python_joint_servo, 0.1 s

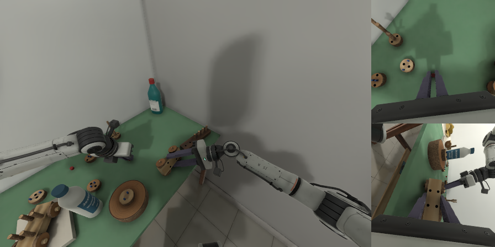R joints 28 35 -50 94 -77 43 -146, 450 24 763, 13 92 -37, 26 33 91, 43. L joints 70 54 -90 111 55 -68 -121, 496 229 745, 36 -3 -93, -8 -100 0, 13. Torso joints 288. Base. Head -6 43. Camera 152 -8 1263, 73 -7 -68, -10 -100 0
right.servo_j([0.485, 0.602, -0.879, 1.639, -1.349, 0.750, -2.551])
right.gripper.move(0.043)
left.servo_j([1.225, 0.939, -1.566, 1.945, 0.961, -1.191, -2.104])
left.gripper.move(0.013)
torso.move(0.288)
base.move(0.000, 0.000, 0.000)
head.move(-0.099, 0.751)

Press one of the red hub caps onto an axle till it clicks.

right.servo_j([0.487, 0.603, -0.882, 1.640, -1.356, 0.749, -2.545])
right.gripper.move(0.033)
left.servo_j([1.258, 0.937, -1.537, 1.961, 1.042, -1.222, -2.124])
left.gripper.move(0.000)
